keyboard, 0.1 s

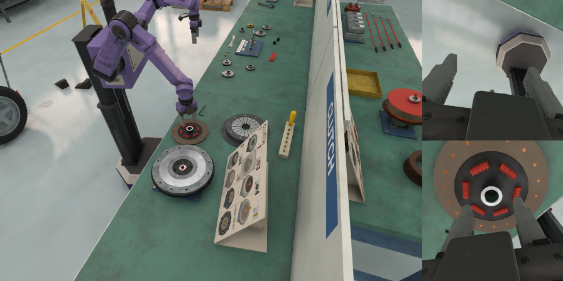R -138 848 944, 0 100 0, -88 0 -48, 56. L -121 716 1620, 0 100 0, -10 0 -99, 94. Base. Camera 927, -2 73 69, 100 2 0

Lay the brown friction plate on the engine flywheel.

R> d1 f7 w1
